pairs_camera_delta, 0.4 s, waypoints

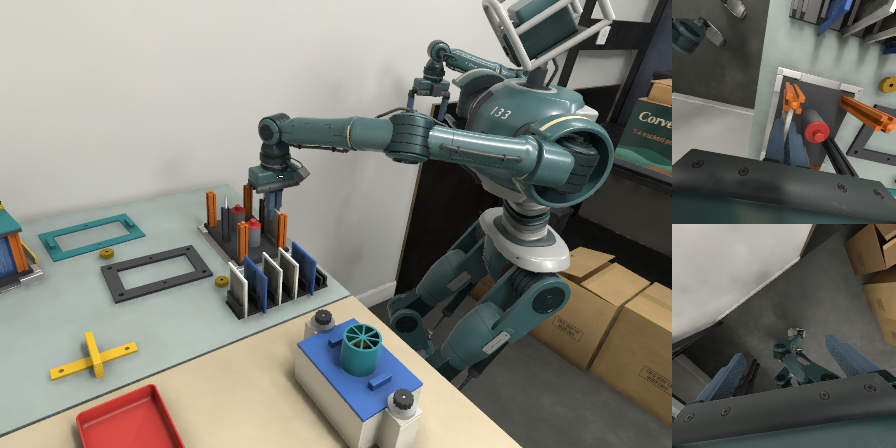R 300 -363 1507, -11 86 49, 95 -5 30, 110. L -151 -25 1069, -10 86 50, -80 23 -56, 4. Base. Camera 613, 11 -86 -49

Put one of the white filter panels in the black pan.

R: position x=-1 y=+0 z=+0 | L: position x=+0 y=+1 z=+0 rotation rx=+0.4 ry=-0.2 rz=+0.0 grip=-4 | base forward=+0 left=+0 turn_left=+0.0
